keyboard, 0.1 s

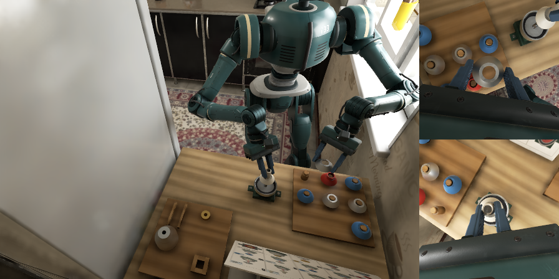R 162 698 486, 24 85 -48, -89 -1 -46, 20. L 354 677 499, -34 88 -32, -67 1 74, 57. Base. Camera 820, -4 73 68, 100 6 0

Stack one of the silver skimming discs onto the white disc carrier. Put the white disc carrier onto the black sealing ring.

R> f12 x8 L> x6
